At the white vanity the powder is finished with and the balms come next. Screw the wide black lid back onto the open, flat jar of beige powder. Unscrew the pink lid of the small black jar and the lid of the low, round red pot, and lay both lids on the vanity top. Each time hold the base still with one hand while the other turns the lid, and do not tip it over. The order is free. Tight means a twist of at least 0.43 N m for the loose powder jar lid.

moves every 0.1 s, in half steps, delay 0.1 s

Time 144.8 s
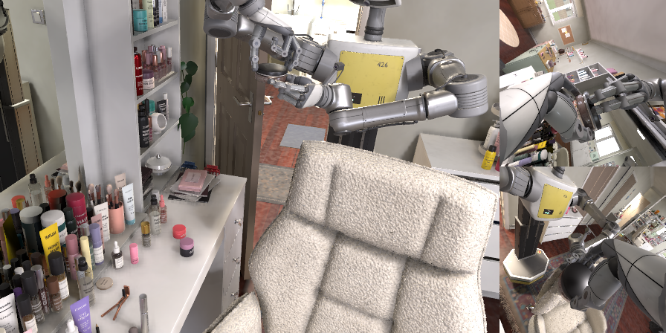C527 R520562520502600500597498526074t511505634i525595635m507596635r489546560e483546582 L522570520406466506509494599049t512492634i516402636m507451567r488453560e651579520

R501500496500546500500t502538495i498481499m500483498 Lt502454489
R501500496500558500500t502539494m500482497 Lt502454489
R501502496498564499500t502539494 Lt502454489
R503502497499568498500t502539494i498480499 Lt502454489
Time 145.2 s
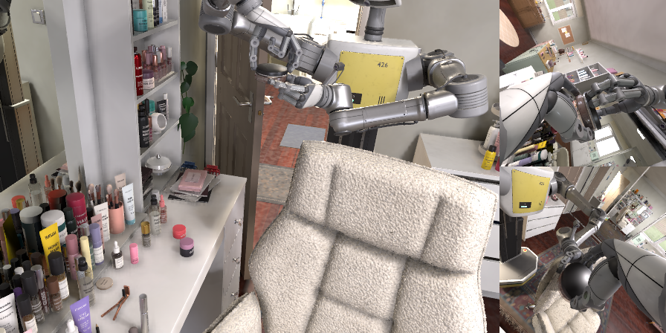C527 R520562520501600500600499497074t511505634i526595635m507596635r489546560e479545590 L522570520406466506509494599049t512492634i516402636m507451567r488453560e651579520

R503502497499568498500t502539494 Lt502454489
R504502495500566500500t502539494 Lt502454489
R504502495500566500500t502539494e476482589 Lt502454489
R504502495498568499500t502539494 Lt502454489
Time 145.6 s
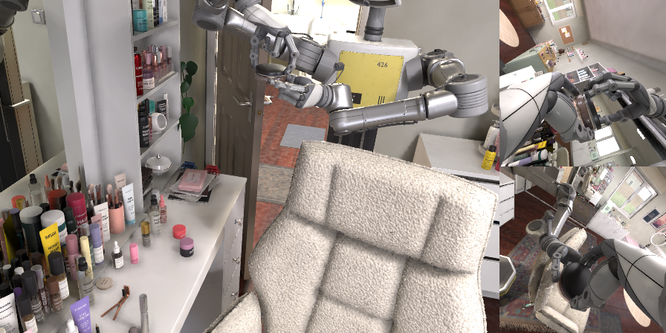C527 R520562520501600499587498451074t511505634i526594636m507596635r489546560e474544602 L522570521406466506509494599049t512491634i516402636m507451567r488453560e651579520

R503502497498568499500t502539494 Lt502454489
R503502497498566499500t502539494 Lt502454489
R504502495498566499500t502539494 Lt502454489
R504502495498568499500t502539494 Lt502454489
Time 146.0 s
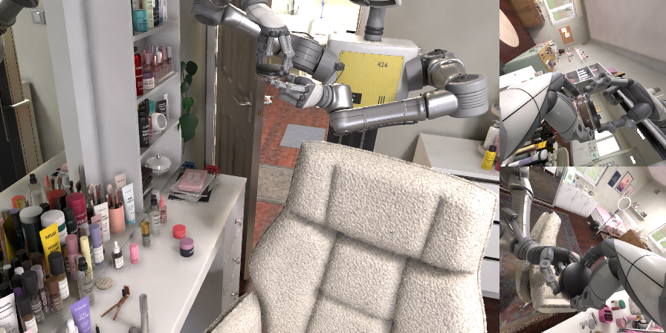C527 R520562520501600499556498417074t511505634i526594636m507596635r489546560e472542611 L522569521406466506509494599049t512492634i516402636m507451567r488453560e651579520

R504502495500568500500t502539494 Lt502454489
R504502495500566500500t502539494 Lt502454489
R504502493500566500500t502539494e504480520 Lt502454489
R504502495498562501500t502539494 Lt502454489
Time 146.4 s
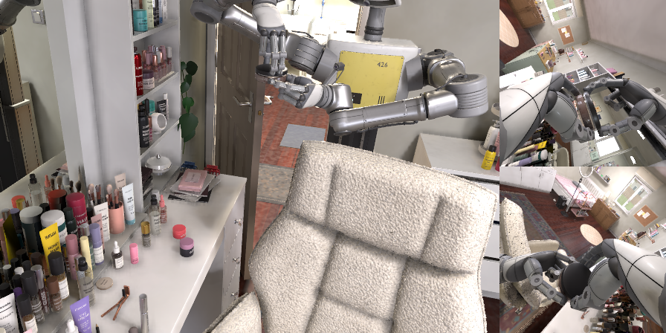C527 R520562520501600499511499401074t511505634i526595636m507596635r489546560e472540612 L522570520406466506509495599049t512492634i516402636m507451567r488453560e651579520

R504502495498556501500t502539494 Lt502454489
R504502495499542502500t502539494 Lt502454489
R504500495499526502500t502539494 Lt502454489
R502502494500512500500t502539494 Lt502455489
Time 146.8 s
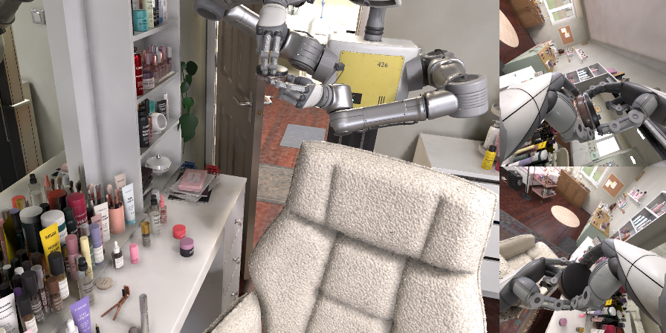C527 R521562520500600498473498404074t511505634i526595636m507596635r489546560e474537609 L522570520406466506509495599049t512491634i516402636m507451567r488453560e651579520

R501502496t502539494 Lt502455489
R503502497500502500500t502539494 Lt502455489i504547492
Rt502539494 Lt501455489
Rt502539494 Lt501455489
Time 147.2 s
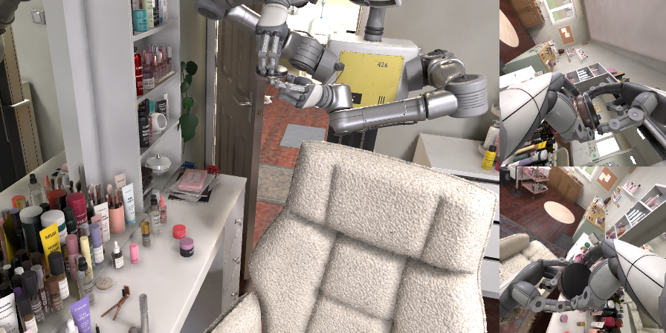C527 R520562520500600498468498405074t511505634i526595636m507596635r489546560e475537608 L522570520406466506509494599049t512491634i517402636m507451567r488453560e651579520

R504502495t501530497i498485499m500486498 Lt502455489
Rt500510500i499495500m500495500 Lt501455489
Rt500499500i500501500m500501500 Lt501455489
Lt501455489
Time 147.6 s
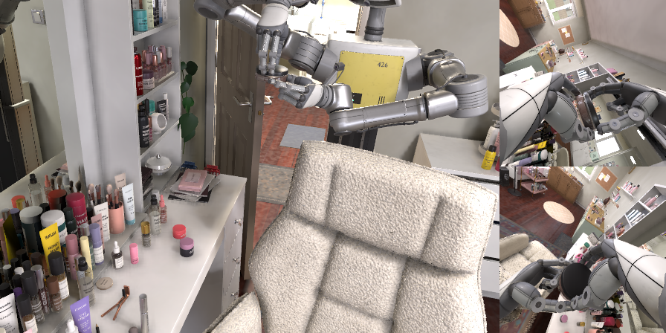C527 R521562520500600498468498405074t511505634i526595636m507596635r489546560e475537608 L522570520406466506509494599048t512491634i518402636m507451567r488453560e651579520

Ri500501500m500501500 Lt502454489
Rt500501500i500501500m500501500 Lt502454489
Rt500498500i500503500m500503500 Lt502454489
Rt499494500i500507500m500507500r500499503 Lt502454489
Rt499491500i500510500m500509500r500498506 Lt502454489
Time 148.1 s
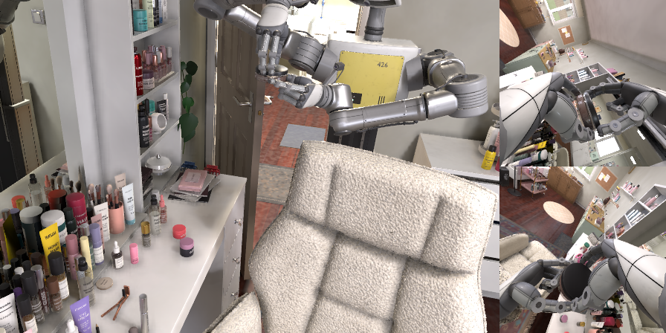C527 R521562520500600498467498405081t511502633i526598636m507599635r489546560e475537608 L522569520406466506509494599049t512492634i518402636m507451567r488453560e651579520

Ri500509500m500508500r500497507 Lt502454489
Rt500497500i499504500m500504500r500498507 Lt502454489
Rm500501500r500499505 Lt502454489
R501500496500498500500t500501500r500500504 Lt502454489
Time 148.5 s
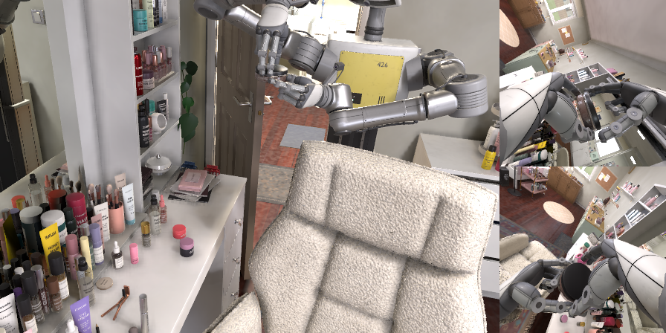C527 R521562520500600498467498405098t509494633i526608636m507608635r489543568e475537608 L522569520406466506509494599049t512492634i518402636m507451567r488453560e651579520

R503500497500490500500 Lt503454489
R503498497500478500500 Lt503454489
R501496496500456500500 Lt503454489
R501496496500436500500 Lt503454489
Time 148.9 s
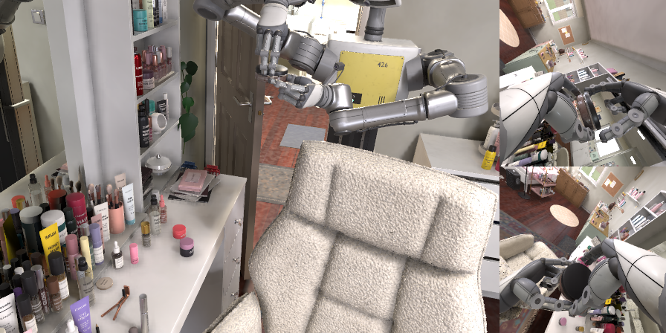C527 R521562520500600498478498402097t509495633i525607636m507608635r489543571e474537609 L522569520406466506509494599049t512492634i518402636m507451567r488453560e651579520

R501498496500416500500 Lt503454489
R501500496500404500500 Lt503454490i502546493
R501500496501398498500e490508526 Lt503454490
R502500494501396498500 Lt503454489
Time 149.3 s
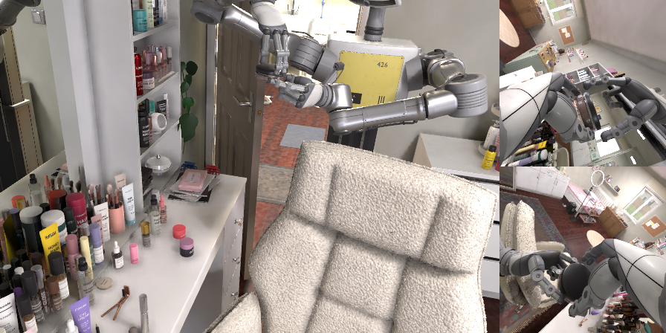C527 R520562520500600498538498407097t509495633i525607636m507608635r489543571e472541612 L522569521406466506509494599049t512492634i518402636m507451567r488453560e651579520

R502500494501396498500 Lt503454489
R502500494501396498500 Lt504454490
R502500494501396498500 Lt504454490
R501502496500398500500e523502442 Lt504454490
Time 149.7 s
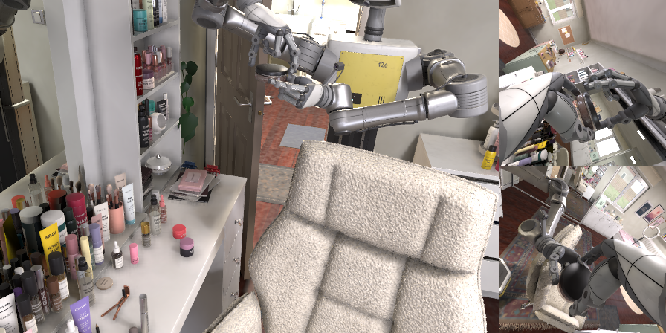C527 R520562520502600498590498457097t509495633i525607636m507608635r489543571e474543603 L522569520406466506509494599049t512492634i517402636m507451567r488453560e651579520

R501504496502406501500 Lt504454489
R501504496502420501500 Lt504454489
R504506495502442501500 Lt504454490
R502506494501464502500 Lt504454490
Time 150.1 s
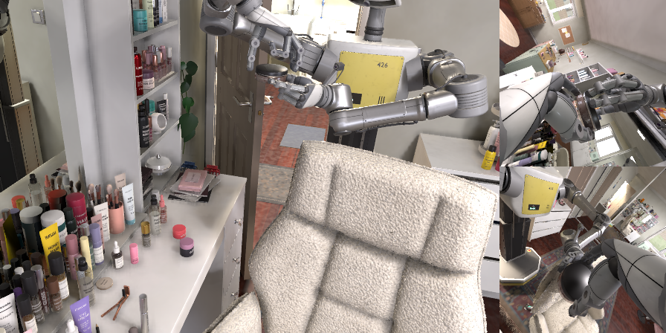C527 R520562520503600499599497517097t509495633i525607636m507608635r489543571e481546586 L522570520406466506509494599049t512492634i517402636m507451567r488453560e651579520

Lt504454490
R499502496502494501500 Lt504454489
Lt504454489
Lt504454490
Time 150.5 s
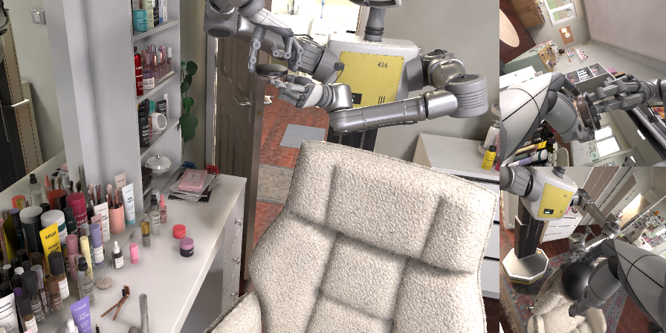C527 R520563520502600500596498528097t509495633i525607636m507608635r489543571e483547582 L522569520406466506509494599049t512492634i517402636m507451567r488453560e651579520

Lt504454490
Lt504454490
Rt501505501i500497500m500497500 Lt504454489
Rt501508501i500494500m500493500 Lt504454489
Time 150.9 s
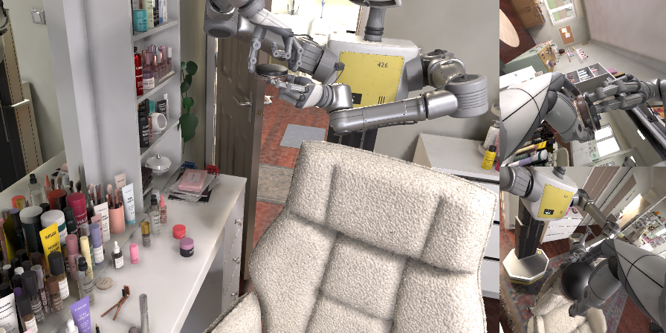C527 R520563520502600500596498528097t509495633i525607636m507608635r489543571e483547581 L522569520406466506509494599049t512492634i517402636m507451567r488453560e651579520

Rt502511501i500491500m500490500 Lt504454490
Rt502510500i500490500m500489500 Lt504454490
R502500494t502509500i500489500m500489500 Lt504454490
Rt499497500i500489500m500500499 Lt504454489
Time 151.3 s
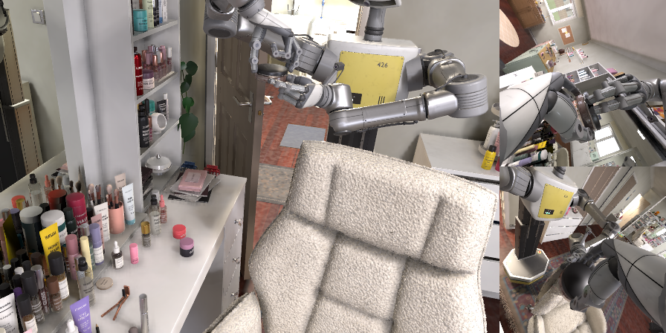C527 R520563520502600500596498528077t511504634i525597636m507598636r489543571e483547582 L522569520406466506509494599049t512492634i517402636m507451567r488453560e651579520

Rt500515500i500495500m500493499r500500499 Lt504454489
Rt502535497i499488500m500485498r500500497 Lt504454490
Rt504551491i499481499m499478497 Lt504454490
Rt504548491i498479499r500500497 Lt504454490
